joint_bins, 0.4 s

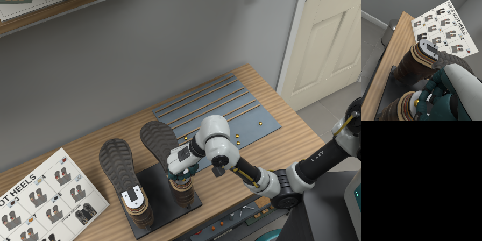R joints 27 -7 118 -1 -108 -11, 490 -185 1040, 0 -1 -100, 98 19 0, 0, tips 17 40 107, 19 52 108, 7 44 74, -10 40 66, -21 39 60. Torso joints 401. Base. Camera 442 268 1956, 4 -59 -81, -100 3 -7

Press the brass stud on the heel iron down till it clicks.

121 128 125 129 138 128 1 130 138 120 132 116 120 128 128 125 128 128 125 128 128 125 128 128 128 128
